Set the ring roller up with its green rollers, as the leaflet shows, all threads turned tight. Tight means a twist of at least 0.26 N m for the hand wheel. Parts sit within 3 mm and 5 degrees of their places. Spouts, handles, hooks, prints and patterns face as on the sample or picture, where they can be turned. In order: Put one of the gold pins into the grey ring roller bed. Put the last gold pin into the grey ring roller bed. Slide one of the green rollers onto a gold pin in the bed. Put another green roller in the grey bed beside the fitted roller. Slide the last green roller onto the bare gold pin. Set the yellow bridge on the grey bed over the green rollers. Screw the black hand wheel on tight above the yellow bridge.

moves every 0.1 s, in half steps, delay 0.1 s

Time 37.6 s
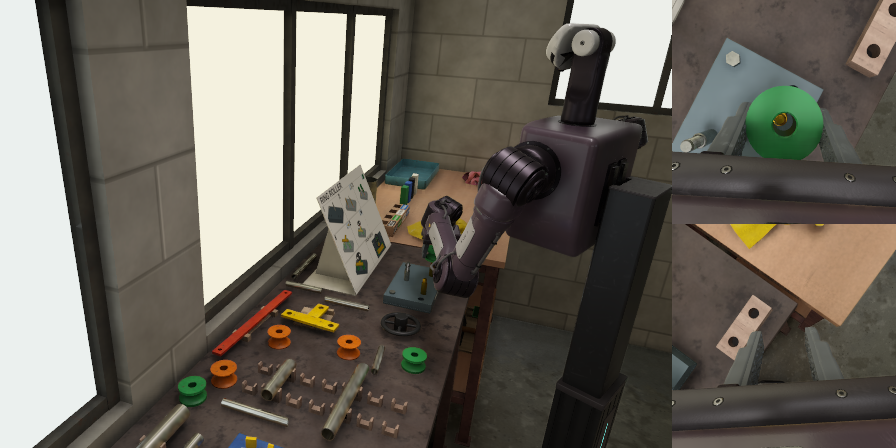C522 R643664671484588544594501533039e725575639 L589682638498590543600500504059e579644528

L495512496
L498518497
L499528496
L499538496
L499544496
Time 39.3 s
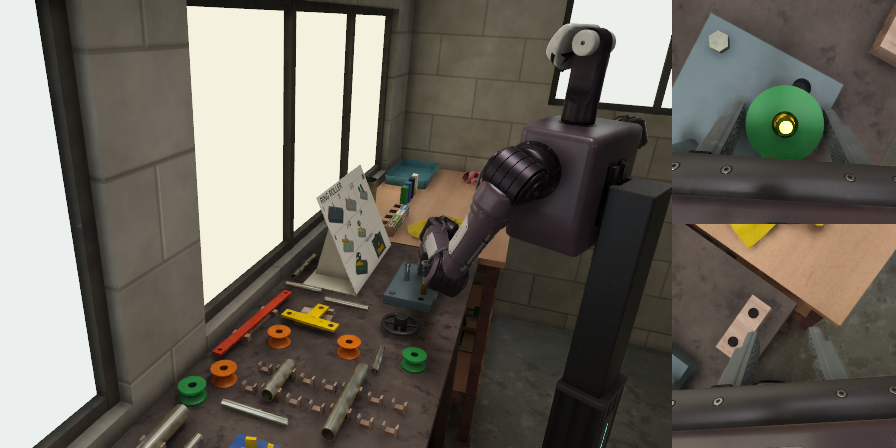C522 R644664672484588544594501533061e725575639 L588698638498590543600500504076e572642527

hold
hold
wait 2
Le476486514
L500498497e454472525
Le448466531
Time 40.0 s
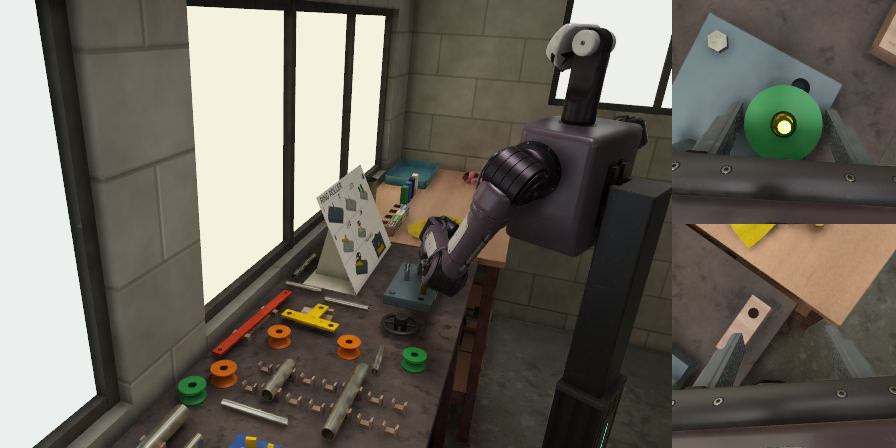C522 R644664671484588544594501533076e725575639 L589697638498590544600500504076e567640529

Le451464531
L500498497e455460534
Le458456534
Le459452536
Le463450538
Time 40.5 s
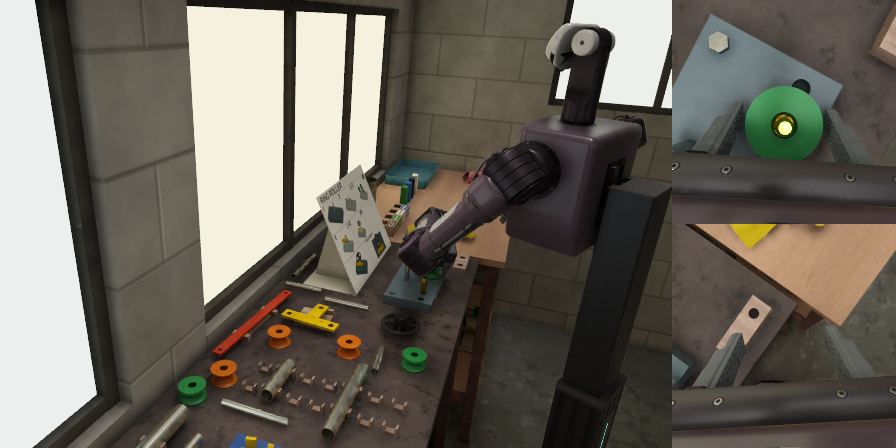C522 R643664672484588544594501533076e725575639 L588697638498590543600500504076e554628537

Le469446539
L500498497e473444541
Le478440542
Le483440541
Le490438541
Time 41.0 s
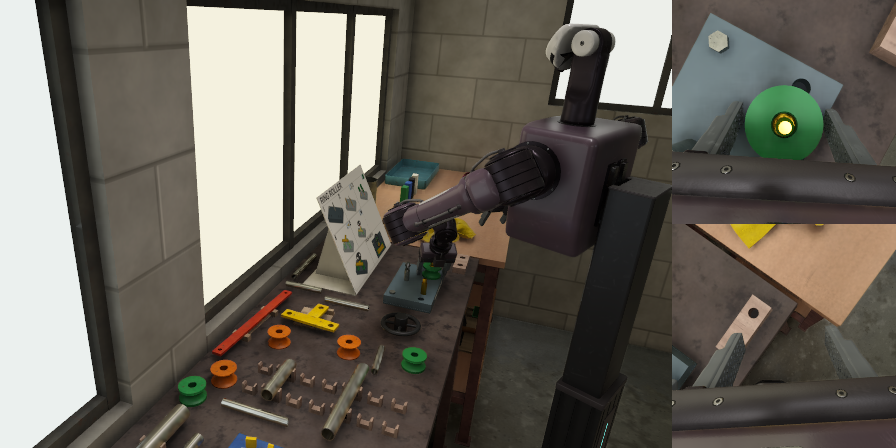C522 R643664672484588544594501533076e725575639 L588697638498590543600500504076e547613548

L500488497e493448532
L500470497e493464517
L498452494500498500500
L494434495500494500500
R492498491502498499500 L485422489500488500500
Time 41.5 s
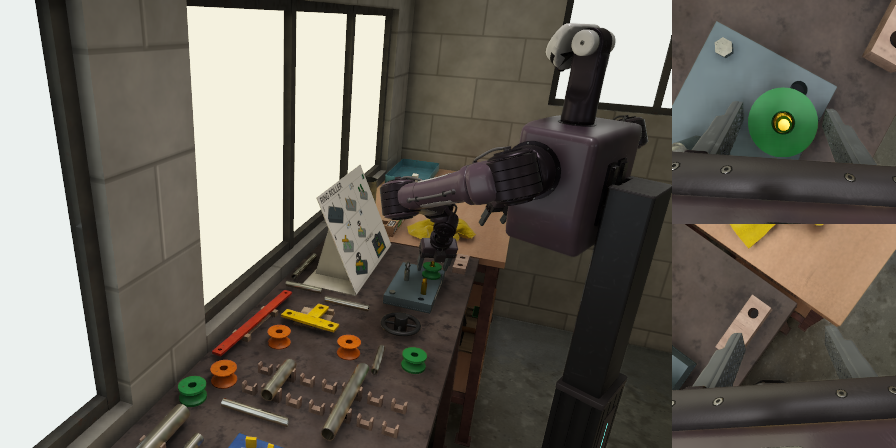C522 R644664672484589544594501533076e725575639 L588690638497590543600500506076e543603551

R474500484502492499500 L471412479500478500500
R452504473500486500500 L456414465500472500500
R428506460500480500500 L441424453501470502500e465466474
R412508451500476500500 L430436441500470500500e462462466
R403508448500474500500 L426446432500470500500e459464455
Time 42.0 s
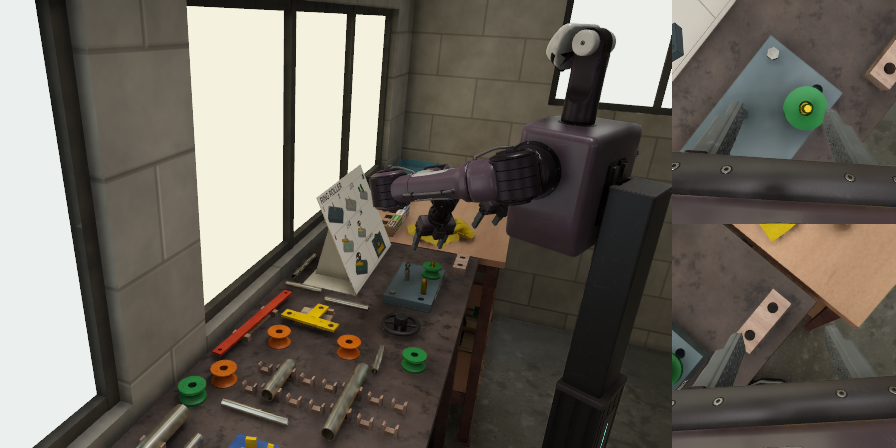C522 R631665665479588542589500545076e718593642 L577668630487590542596500528076e534594544

R401508445502472499500 L426458425498470501500e458450454
R401508445502472499500 L426464422500470503500e458430454
R402508444500472500500e412546517 L429470415501470502500e465420449
R404506443500472500500e412518524 L431476411500470500500e469424441
R407506443500472500500e411520516 L433480410498470501500e476444434
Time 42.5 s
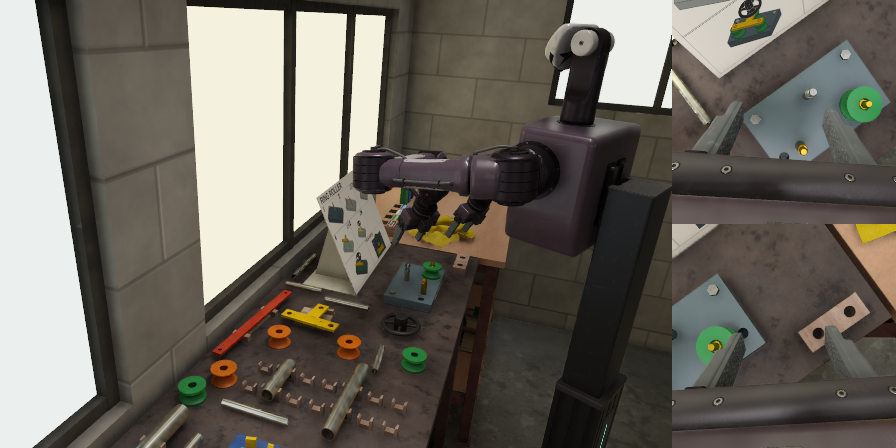C522 R604668651469589535575500567076e695610646 L557658609475589538585501553076e524576529

R406508441500472500500 L435484406498472501500e479456432
R406508439500472500500 L440488403500472500500e484462424
R407506436500472500500 L441490402500470500500e490460419
R410508434500472500500 L445492400500470500500e495476419
R413508434500472500500 L448492400498470501500e498494406
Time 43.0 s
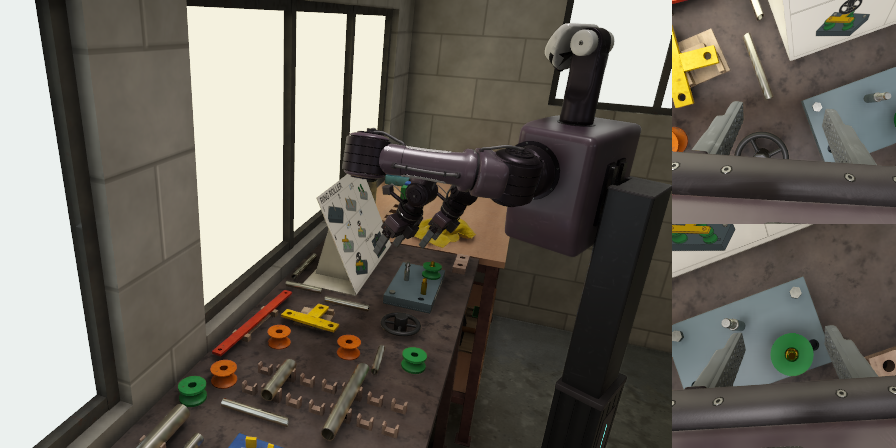C522 R578671635462589525554499584076e671618644 L540654584466589530567501575076e520566507

R414508433500472500500 L449496399498470501500e504504404
R416510429500472500500 L452498399498470501500
R420510427500472500500 L456498399501470502500
R425508423498474501500 L459500395501470502500
R430510417498474501500 L463502394498472501500
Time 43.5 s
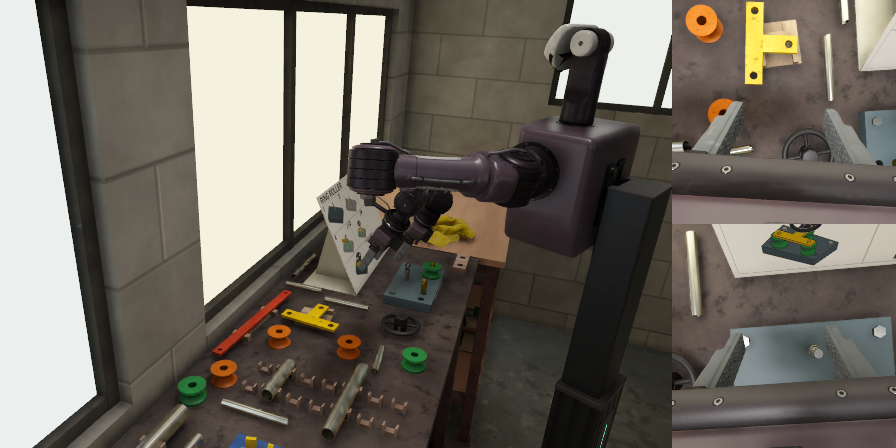C522 R554674616457589515530499595076e650620637 L526654556459589519543500590076e525570477

R433510415501472502500 L466502395498472501500
R439510413501472502500e439502455 L466502395500470503500
R446512408498472501500e443506450 L469504392500470500500
R456514402498472501500 L472506393500470500500
R468514398500472500500 L475506393500470503500
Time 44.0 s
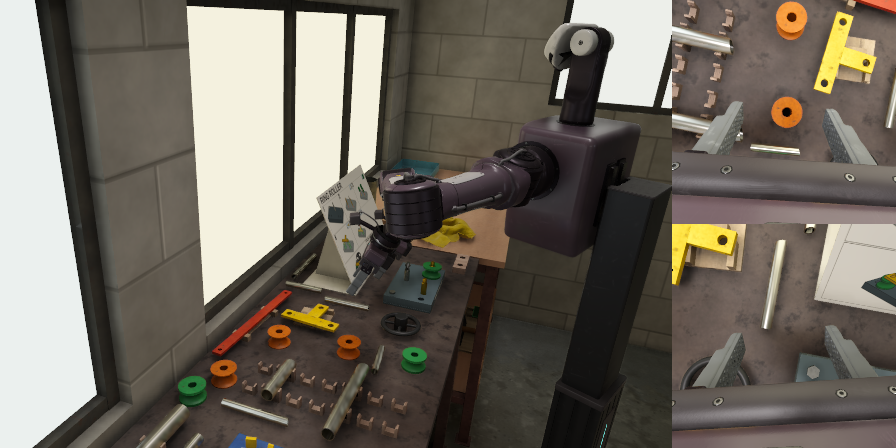C522 R536678591455589503504499600076e633620625 L516655527455589507517500599076e545578447

R481514396500472500500 L476506392500470503500e594510435
R493514392500472500500 L478508391500470500500
R508516392500472500500 L482510390500470500500
R519516394498472501500 L484512389500470503500
R530516396498472501500 L487514394500472503500e582506475
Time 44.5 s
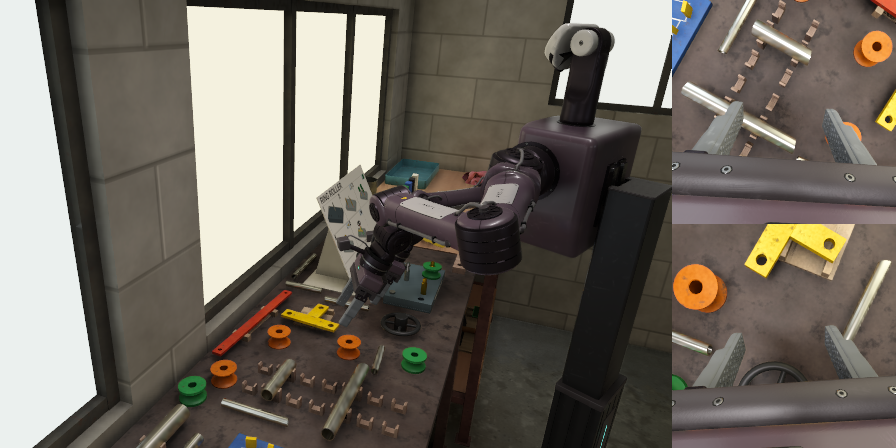C522 R533682562456590491477499597076e624620614 L509658497454589494488500599076e572580433

R541516398499472498500 L491516399501474502500e573508483
R552518403499472498500e499516467 L495516416500476500500e554504490
R561518409500472500500 L498516441498482501500
R567518414500474500500 L500514468498490501500
R568522423500474500500 L502508486500496500500
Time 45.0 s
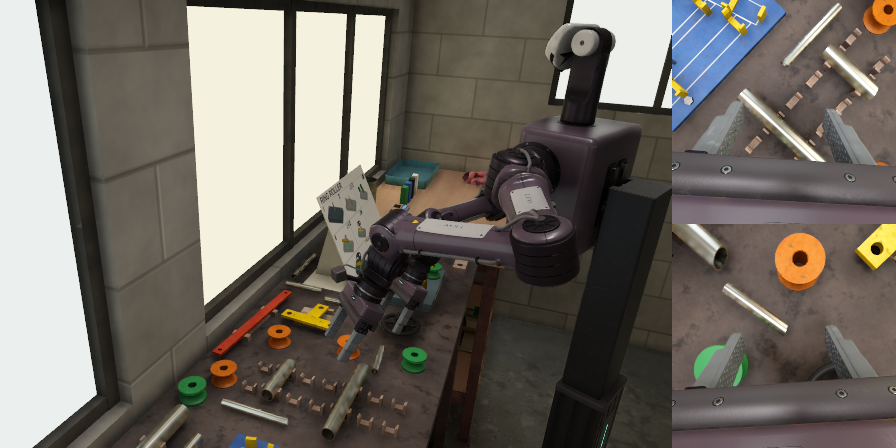C522 R545688535461590480453499588076e624624607 L506663474456588485468500595076e585580430

R560518439500478500500 L503498498
R546518458499484498500
R530514477499490498500
hold
R504500499
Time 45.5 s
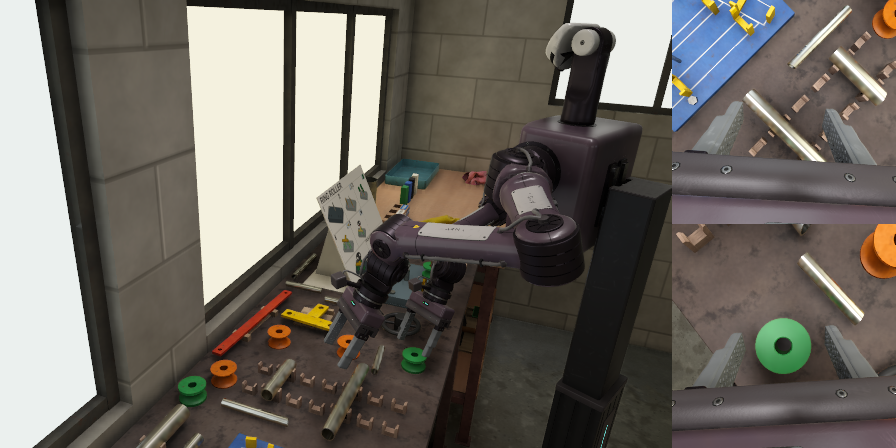C522 R557692522465590474439500580076e625626605 L506663474456588485467500594076e585580430

hold
R503500500
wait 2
R504498502 L506498501
L507498503
hold
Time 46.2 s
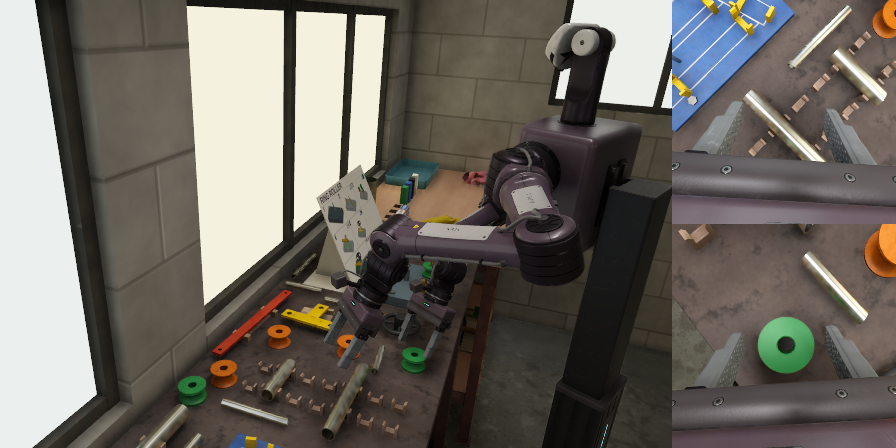C522 R557693523465590474440500580076e625626605 L507663474456588485467500594076e586580430

hold
hold
R504512499
R504528499
R504542499
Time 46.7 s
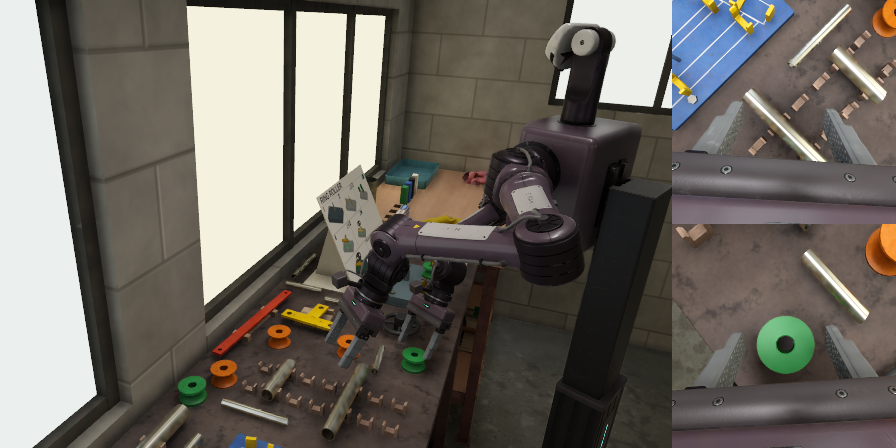C522 R557696523465590474440500580076e625626605 L507663474456588484467500594076e586580430

R503546500e506510491
R503540500e506510491
R504528502
R503512500
R503504500
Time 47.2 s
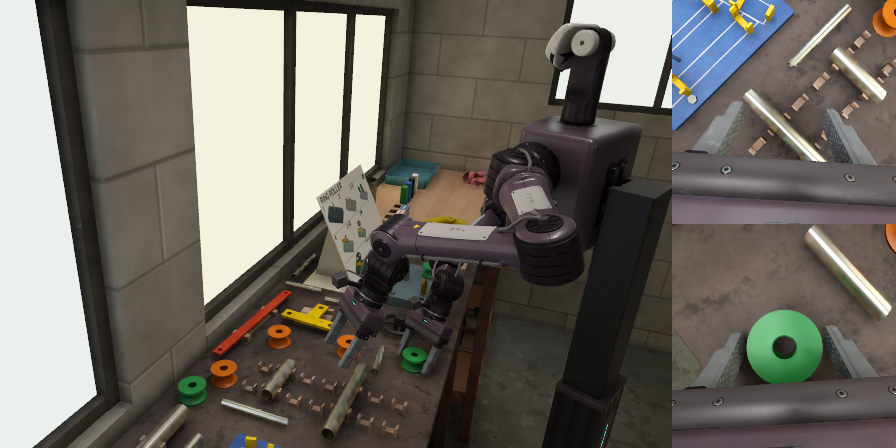C522 R557705523465590474440500580076e626628603 L507663474456588485467500594076e586580430

hold
hold
R503498500501500502460
R503498500501500502460
R503498500498500501460
hold
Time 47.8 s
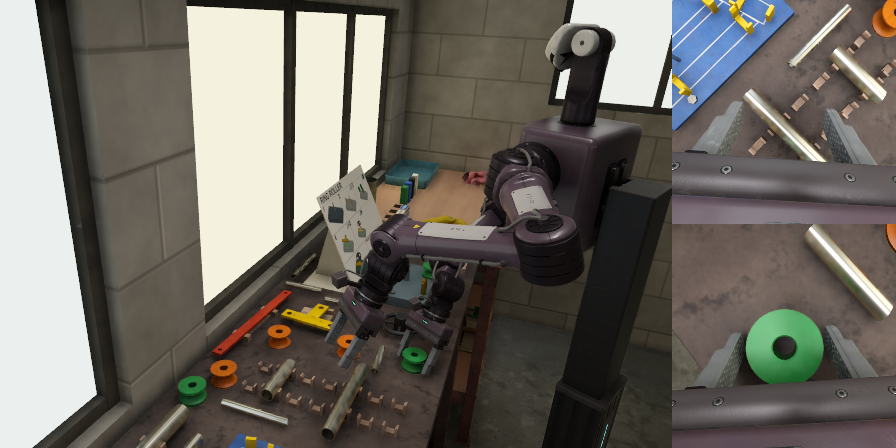C522 R557705523465590474440499580074e627628604 L507663474456588485467500594076e586580430

R503498500500500500460
R502498499500500500490
R502496499500500500490
R503482500500500500490
R505464507500502500500
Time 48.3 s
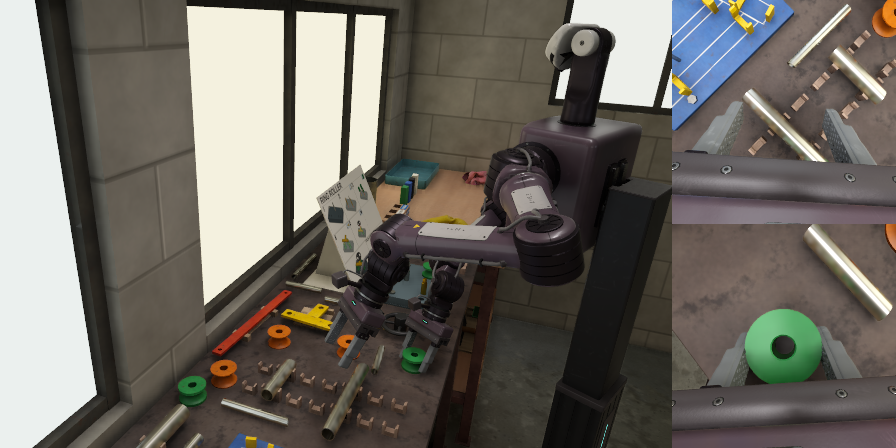C522 R557705523465590474440500580059e626628604 L507663474456588485467500594076e586580430

R505450535500512500500
R506446569500522500500
R508450592500526500500
R509458601500528500500
R509464604500530500500e545502551
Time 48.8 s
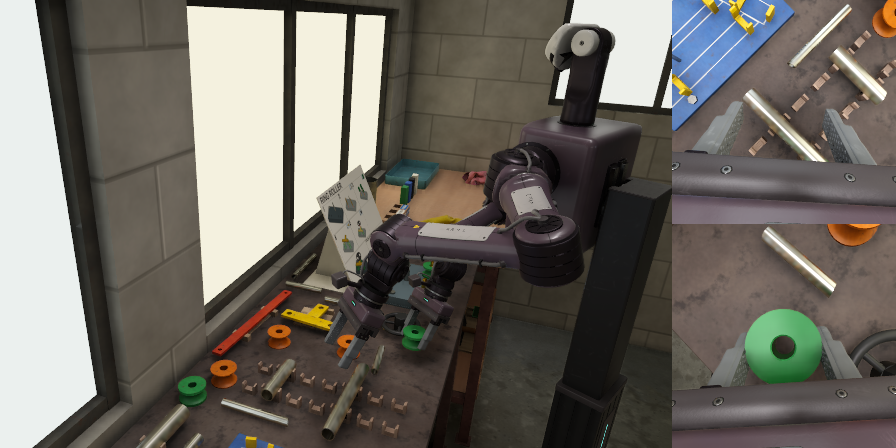C522 R558693539461590480453500588059e633627617 L507663474456588484467500594076e586580430

R509468604500530500500
R510470602500530500500
R510470605501530502500
R509472608501530502500
R509472608500530500500
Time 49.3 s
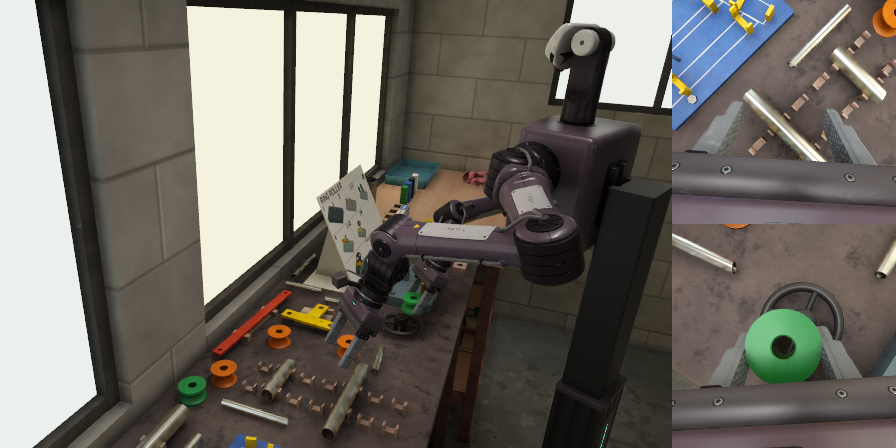C522 R560685567457590491480500598059e646625630 L507663474456588485467500594076e586580430

R511474607500530500500
R511476607500530500500
R511478607500530500500
R511478607500530500500
R511480607500528500500
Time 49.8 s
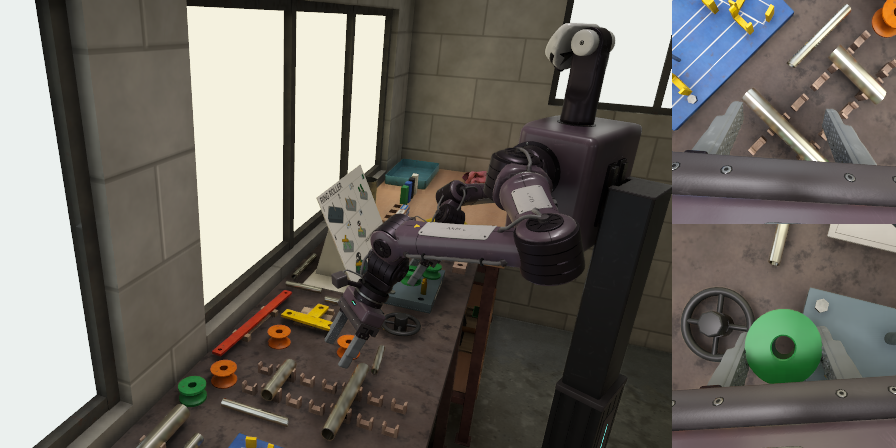C522 R563679597456590503509500600059e657621639 L507663474456588484467500594076e586580430

R511484607500528500500
R512488601501528502500
R512494594501526502500
R508506568500520500500
R505514538500512500500
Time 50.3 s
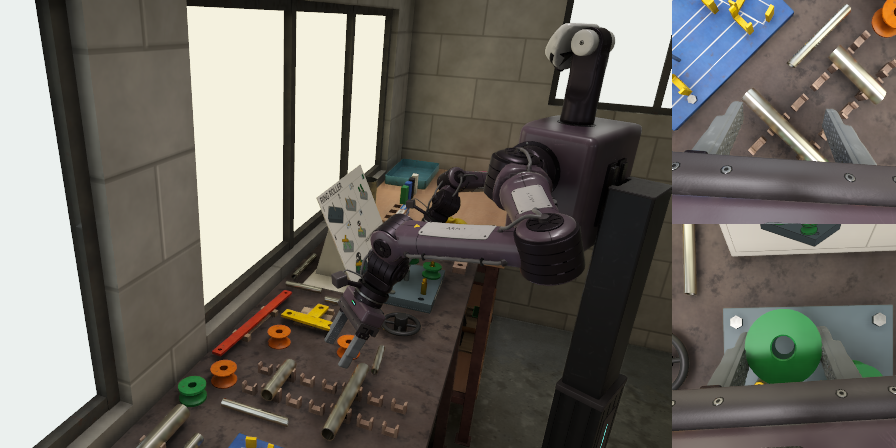C522 R565677625459590514534500594059e664617644 L507663474456588484467500594076e586580430

R505510514
R505502504
hold
hold
hold
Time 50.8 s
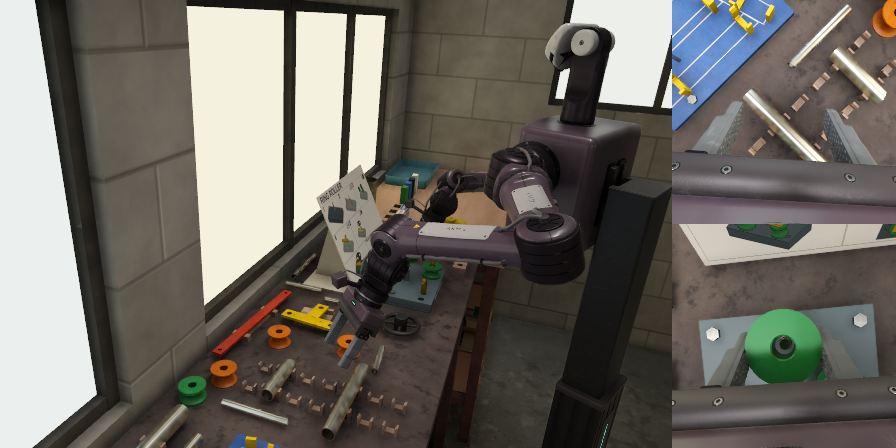C522 R565679628459590516537500593059e665617644 L507663474456588484467500594076e586580430

hold
R503500498
R503506498
R504512499
R504518499
R504526499
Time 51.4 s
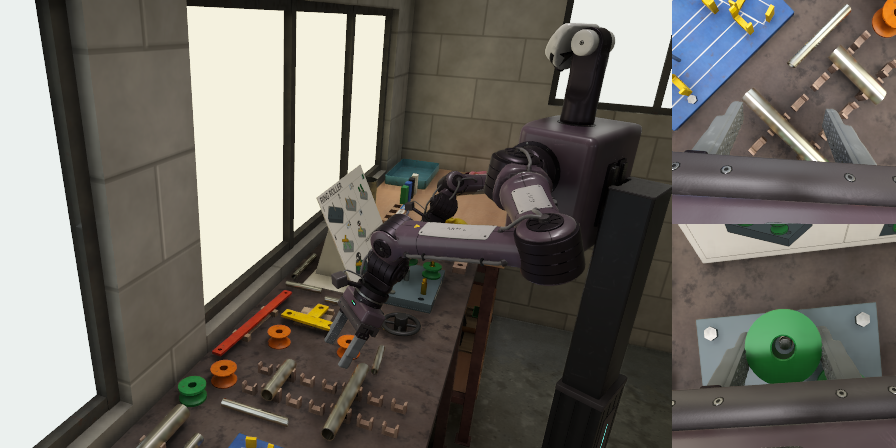C522 R565682628459590516537500593059e666618643 L507663474456588484467500594076e586580430

R504534499
R504538499
R502538499
R502536499
R504534499
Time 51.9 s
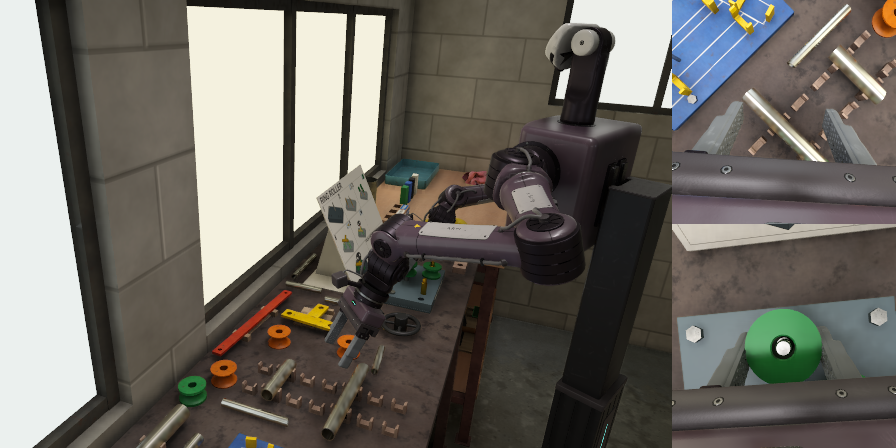C522 R565693628459590516537500593059e667620642 L507663474456588484467500594076e586580430

R504526499
R504514499
R503504500
hold
hold
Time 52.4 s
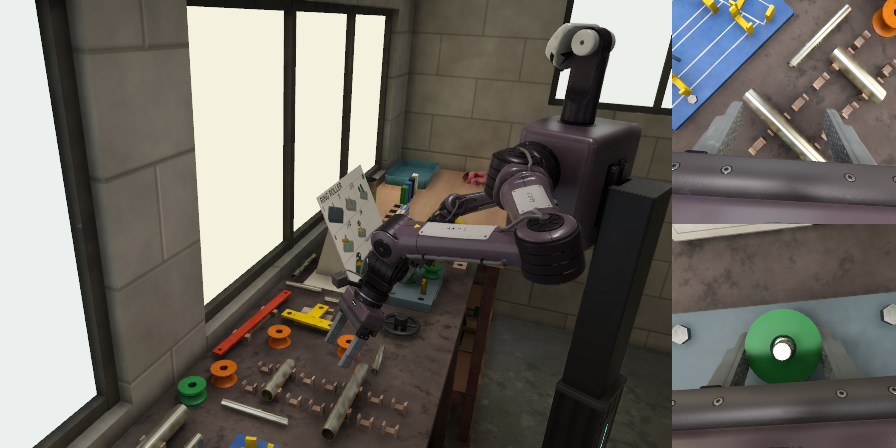C522 R565697627459590516537500593059e667621641 L507663474456588485467500594076e586580430

hold
R503500500500500500517
hold
hold
hold
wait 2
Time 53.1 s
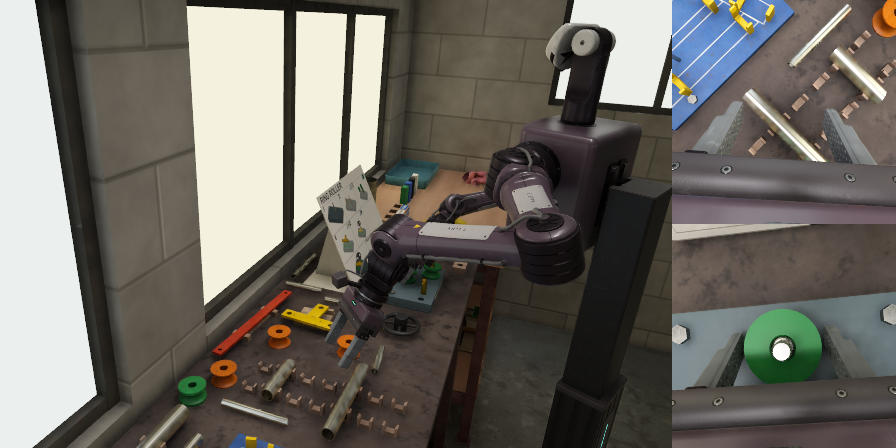C522 R565698628459590516537500593076e667621641 L507663474456588484467500594076e586580430

R503490498 L494500502
R503472498e502502499 L478506503
R504452502500502500500 L456514506498498501500
R506438505500504500500 L433520512500496503500e423508519
R514428517500510500500 L415524518e412508527
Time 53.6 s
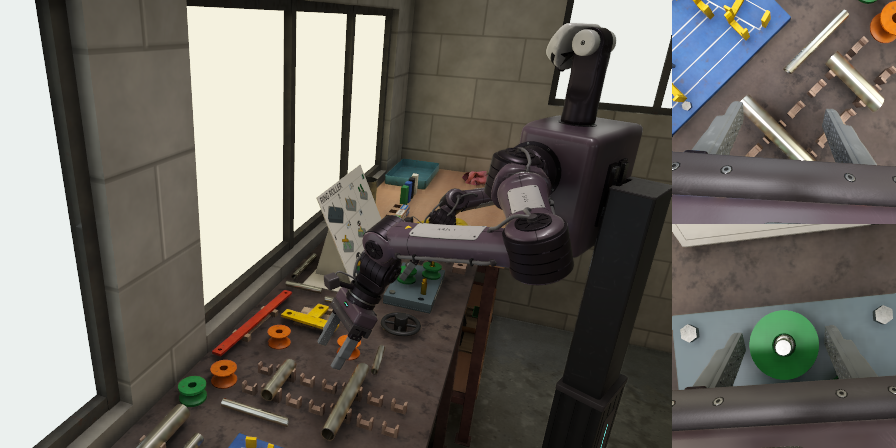C522 R566690628459590516537500593076e667620642 L499666475455588484466500594076e575581432

R532422536501518502500 L408526518500498503500e406502536
R550426555501522502500 L405524517500496503500e402492544
R562436569501524502500 L405522517500496503500e404490552
R569444574500524500500 L405522517498498504500e404480562
R570452576500524500500 L405522517498496504500
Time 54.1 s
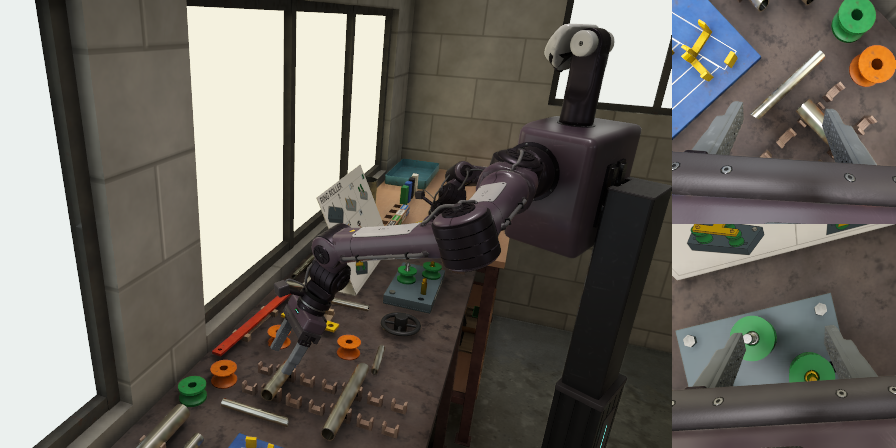C522 R576671641461589524553500585076e677614647 L472673480454587482463500593076e549579444

R569460579501524502500 L407528516500496503500
R570468580501524502500e557456516 L403528519
R572476579500524500500e557450516 L405528517500498503500e428506596
R570482576501524502500e555458506 L407528516500496503500e438524599
R558494562501518502500 L415536515500496503500
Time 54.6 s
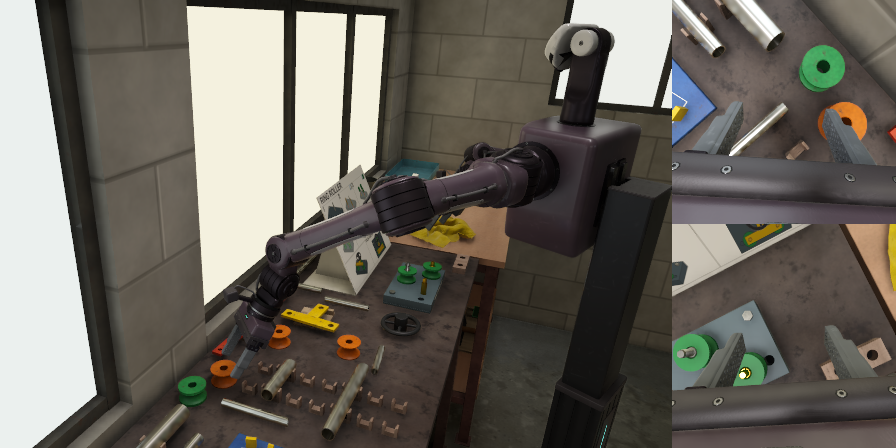C522 R595662662467589533571500570076e694602650 L445681485453586479460500592076e528579469

R541508542500512500500 L420538514
R524514524500508500500 L435536511500498503500
R511508509 L459532507
L481524501498498501500
R503498498 L498510497
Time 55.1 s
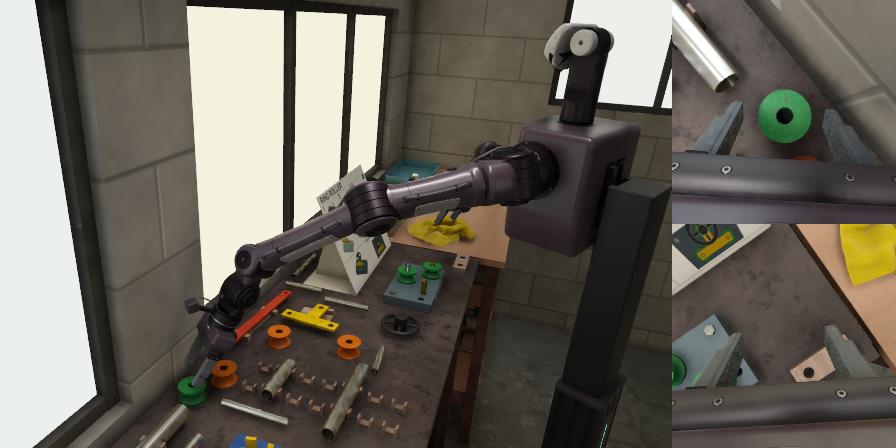C522 R602664671470588536577500564076e699600649 L427691488452585478458500591076e522591492

hold
L506496498501500502500
hold
hold
hold
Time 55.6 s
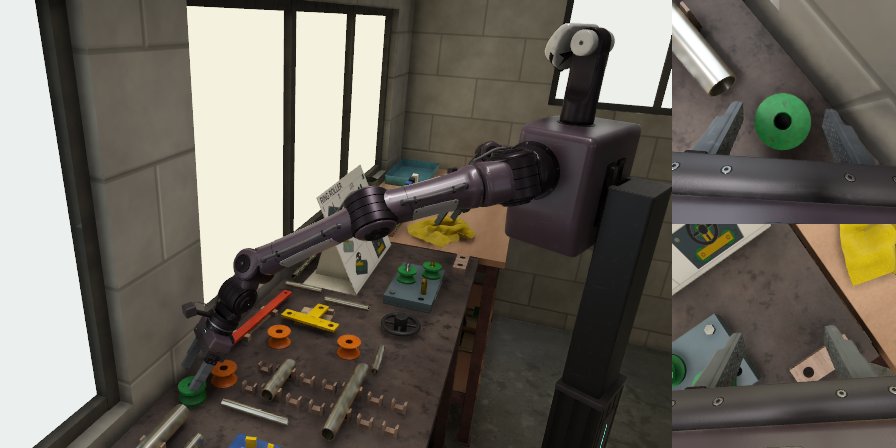C522 R602664670470588536577500564076e699600649 L426692488452585478457500590076e522592492

L503510500
L502524499
L503538498
L505546497e526580565
L504538492500498503500e532578556
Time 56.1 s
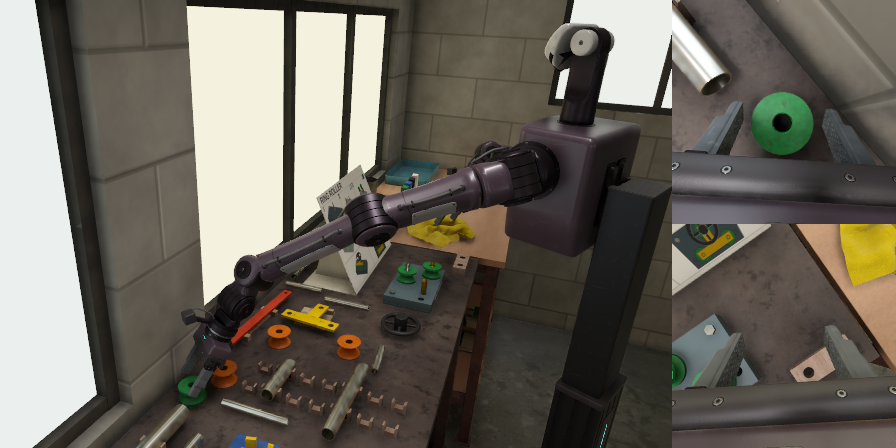C522 R602664670470588536577500564076e699600649 L426699488452585478457500590076e525604501

L504522502500500503500e529560531
L507508507500502500500
hold
hold
L506496498
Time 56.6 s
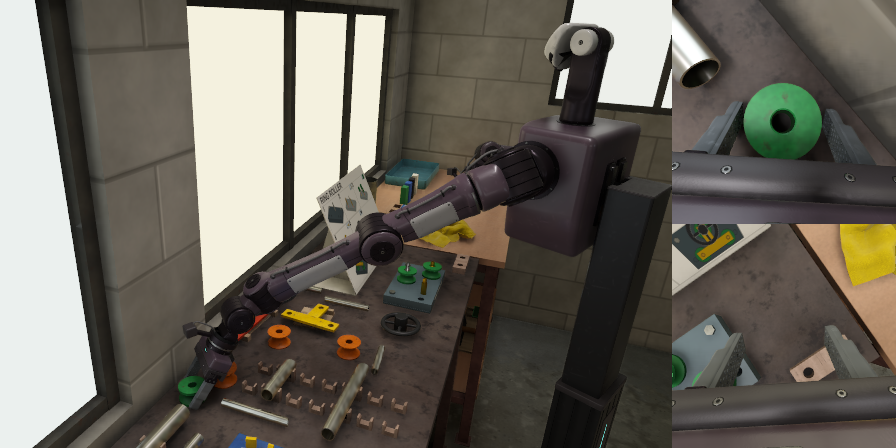C522 R602664670470588536577500564076e699600649 L426705488452585478458500591076e529611505

hold
hold
hold
hold
L506494498500500500460
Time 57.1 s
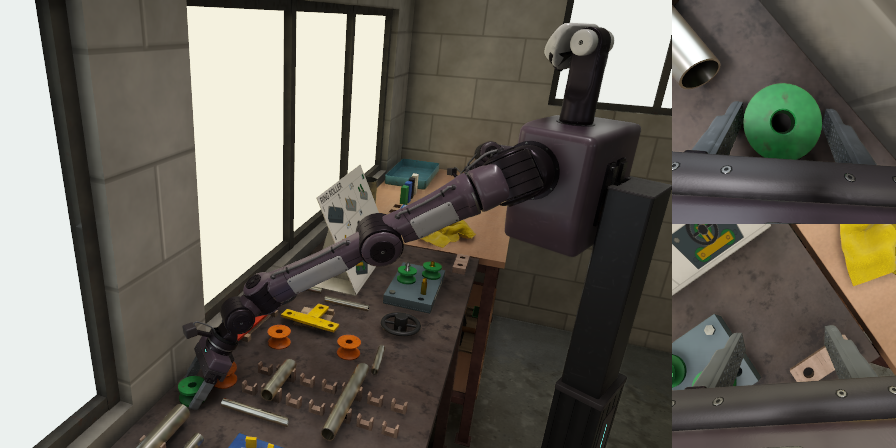C522 R602664671470588536577500564076e699600649 L426705488452585478458500591076e529612505

L507494500500500500460
L507496500500500500460
hold
L507496500500500500460
L506494501500500500490
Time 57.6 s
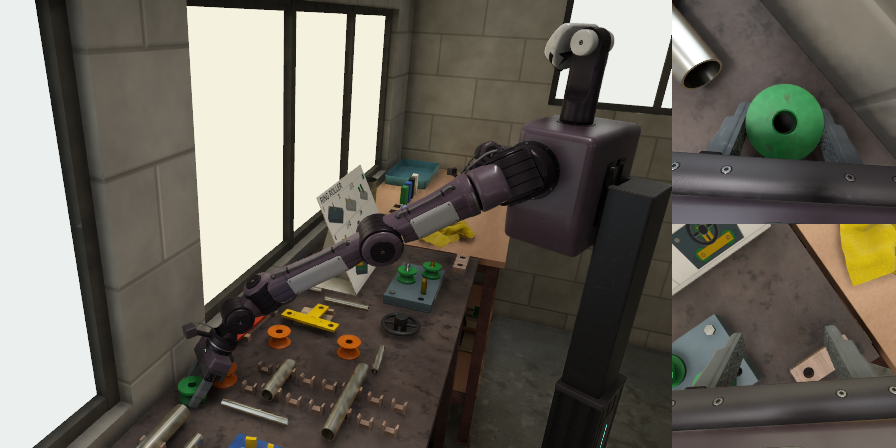C522 R602664670470588536577500564076e699600649 L426705488452585478458500591061e529612505

L506492498500500500490
L505484497500500503490e488480501
L506474498498500501500e478460493
L508468501
L512462504500504500500
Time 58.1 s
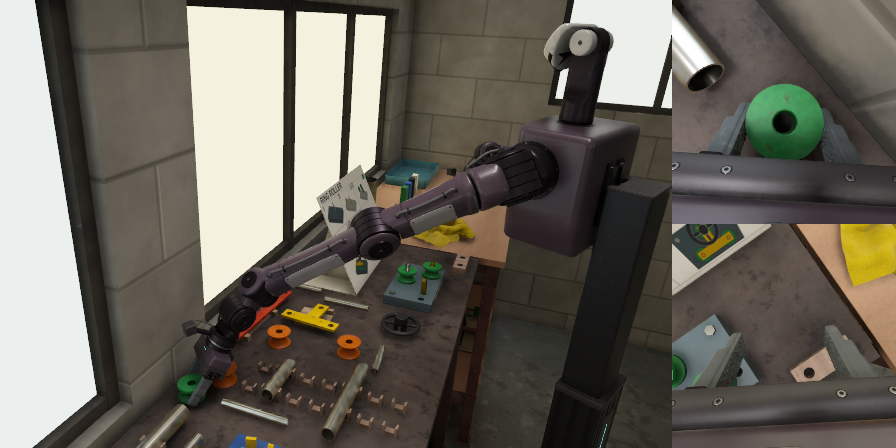C522 R602664671470588536577500564076e699600649 L426702488452585477458500591061e526604502

L516450509502508499500e479428434
L518440512502512499500
L521440517500516500500
L537440528500520500500
L554434543500524500500e521452417
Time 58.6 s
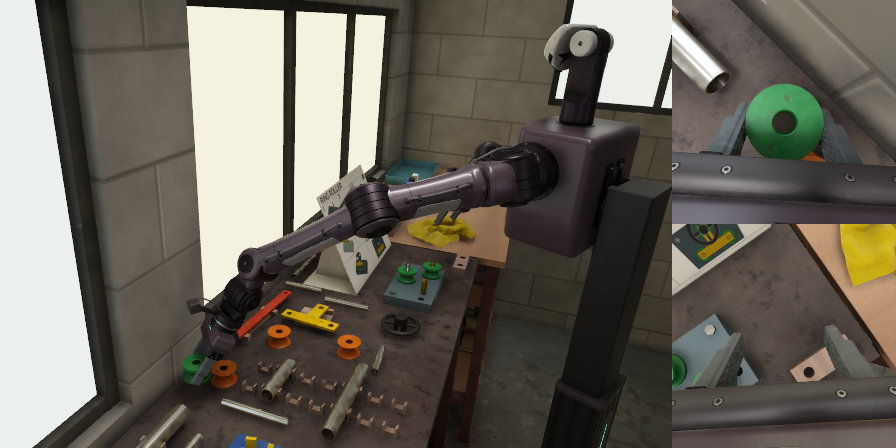C522 R602663670470588536577500564076e699600649 L430688492449585484470500595061e524584481

L568436555500528500500
L577444561501528502500
L582456565502528499500
L583466567502528499500
L584472571500528500500
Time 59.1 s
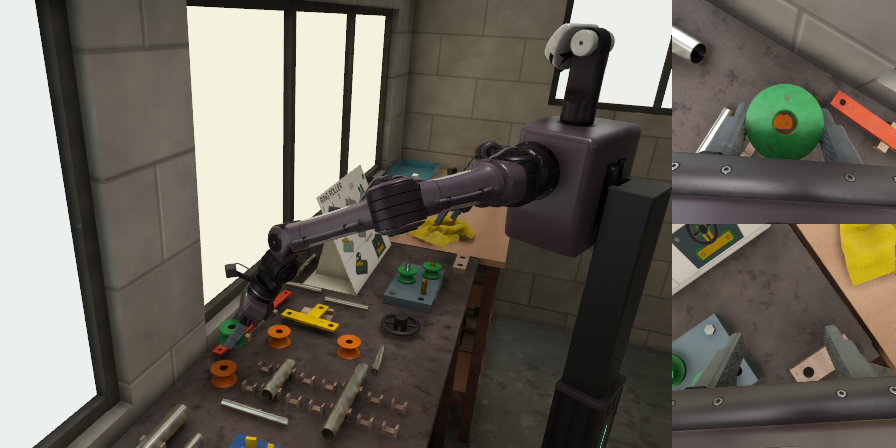C522 R602664670470588536577500564076e699600649 L450675508447585498495500600061e533577462

R503500500 L588478570500528500500
L588478570500528500500
L588482568500528500500
L588486568502528499500
L590490569502530499500
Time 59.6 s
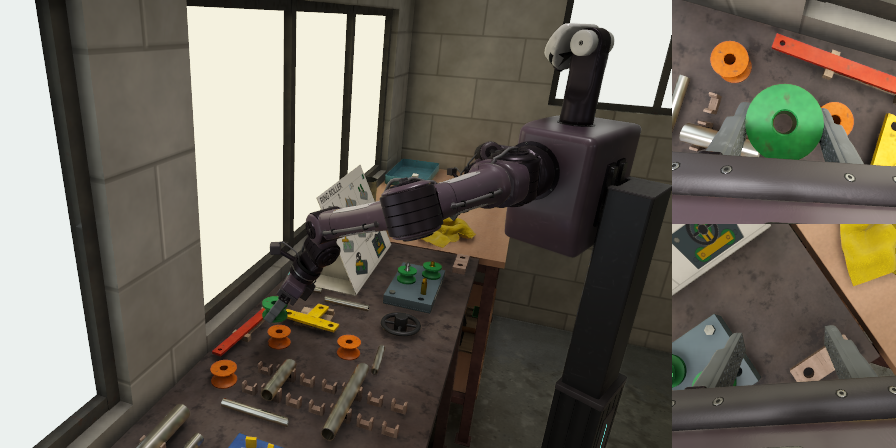C522 R602664670470588536577500564076e699600649 L473670527448585512522500598061e537576456

L587490569500528500500
L587490569500528500500
L590494569500528500500
L591496568500528500500
L590496569500528500500e472500534
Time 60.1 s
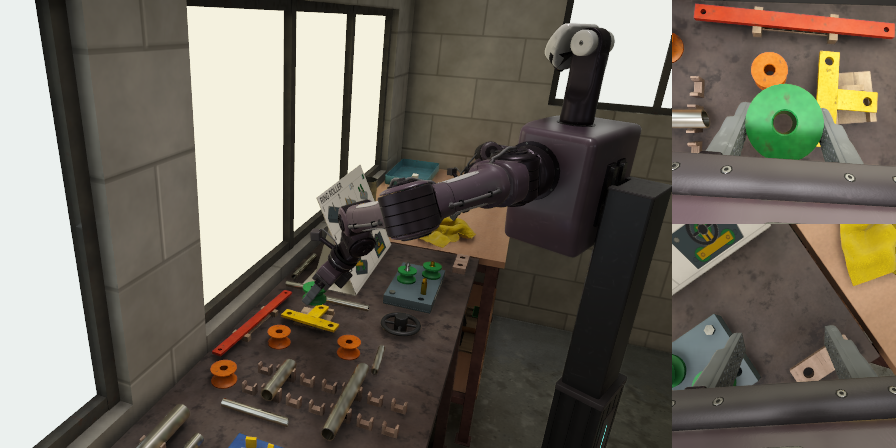C522 R602664671470588536577500564076e699600649 L497669546453585525547500588061e535577459

L588498568500528500500
L588498568500528500500
L592502565499528498500
L590500566502528499500
L590502566502530499500e469504568
